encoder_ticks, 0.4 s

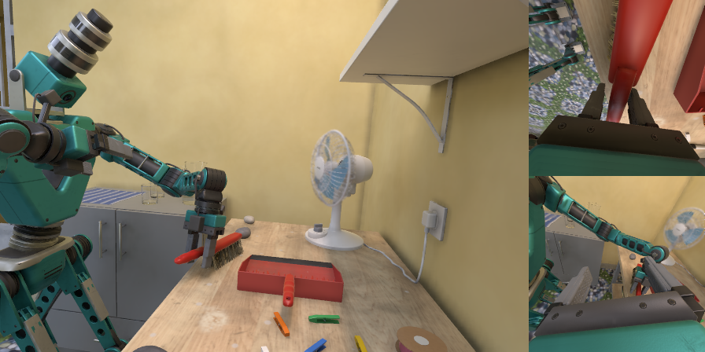R joints 21 38 13 134 -69 83 -47, 327 -143 295, 16 95 -27, 91 -4 41, 94. L joints 63 4 -59 68 -116 95 124, 501 -34 41, -8 -22 -97, 94 -33 0, 42. Torso joints 151. Camera 734 -736 371, -11 98 -14, 99 12 6
2281,2483,2198,3570,1268,2991,1509,94,2761,2093,1378,2819,733,3134,3462,42,151

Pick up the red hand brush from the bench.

2281,2483,2198,3570,1268,2991,1509,94,2817,2034,1278,2785,649,3202,3519,42,151
